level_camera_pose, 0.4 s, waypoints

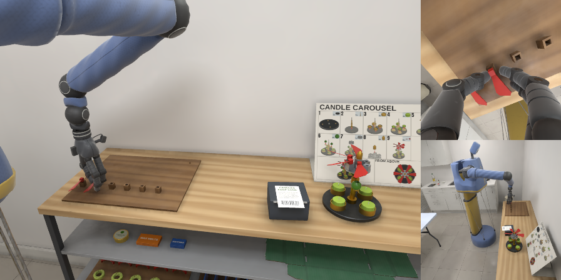R -470 590 983, 0 100 0, 73 0 -68, 30, tips 0 -12 177, 15 26 178, -15 54 178. Base. Camera 638, -2 41 91, 100 5 0
R382647496500600500573500432030t500500500i500500500m500500500 B500500500

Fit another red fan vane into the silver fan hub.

R383647496500600501573500432027t500501499i500495500
